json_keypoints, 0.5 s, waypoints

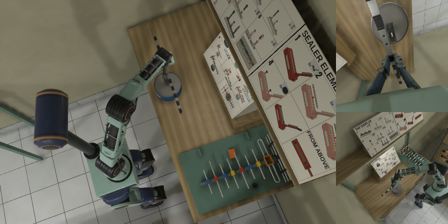R 444 442 219, 2 34 -94, -100 3 -1, 14. Base. Camera 370 -372 1782, 0 33 -94, 94 -32 -11
{"arm": {"points": [441.5, 401.0, 331.4, 460.7, 441.5, 218.8, 426.6, 442.5, 218.5]}, "base": [0.0, 0.0, 0.000]}

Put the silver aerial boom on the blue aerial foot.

{"arm": {"points": [426.7, 402.2, 321.5, 437.4, 439.9, 207.7, 417.4, 440.5, 207.8]}, "base": [0.1, -0.1, 0.000]}
